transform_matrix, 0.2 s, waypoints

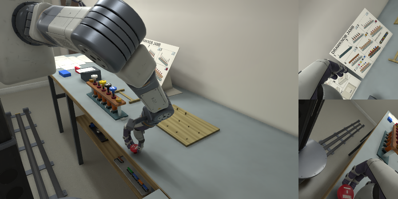R 227 -395 28, 0 0 -100, 2 100 0, 27, tips 15 26 124, 23 67 126, 5 67 125, -10 40 63, -21 39 56. L 511 377 432, 0 0 -100, -77 64 0, 96, tips 15 12 123, 21 -106 124, 4 -106 125, -13 -107 122, -28 -104 102. Base. Camera -201 -862 509, 67 61 -42, 68 -74 -1
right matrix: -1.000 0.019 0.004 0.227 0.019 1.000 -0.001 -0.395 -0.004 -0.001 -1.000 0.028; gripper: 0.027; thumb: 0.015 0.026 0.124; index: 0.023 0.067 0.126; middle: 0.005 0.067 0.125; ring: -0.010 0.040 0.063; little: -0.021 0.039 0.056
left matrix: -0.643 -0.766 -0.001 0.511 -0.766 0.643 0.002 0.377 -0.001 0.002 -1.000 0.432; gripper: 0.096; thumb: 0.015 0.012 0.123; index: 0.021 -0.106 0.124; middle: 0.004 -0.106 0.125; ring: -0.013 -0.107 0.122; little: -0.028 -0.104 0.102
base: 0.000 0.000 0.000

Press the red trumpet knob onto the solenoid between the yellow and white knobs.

right matrix: -1.000 0.016 0.001 0.227 0.016 1.000 -0.004 -0.395 -0.001 -0.004 -1.000 0.028; gripper: 0.012; thumb: 0.019 0.060 0.111; index: 0.021 0.049 0.120; middle: 0.005 0.051 0.118; ring: -0.010 0.040 0.060; little: -0.020 0.040 0.055
left matrix: -0.639 -0.769 -0.005 0.511 -0.769 0.639 -0.001 0.377 0.004 0.003 -1.000 0.432
base: 0.000 0.000 -0.001
